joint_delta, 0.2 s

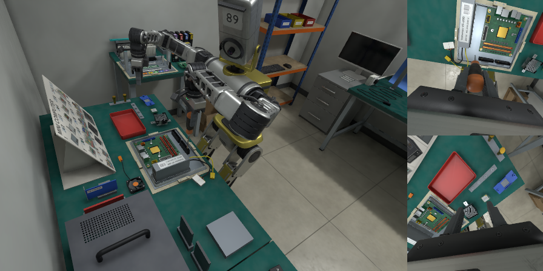R joints 97 78 -75 120 -78 107 74, 340 -331 220, 0 0 -100, -50 -87 0, 52. L joints 116 31 -89 127 116 -88 93, 279 69 231, 1 0 -100, -5 -100 0, 29. Torso joints 370. Base. Camera 677 675 777, -47 -60 -64, -84 52 13

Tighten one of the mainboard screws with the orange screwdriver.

R500498500498501501501500 L500500500500500500500490 B500500500
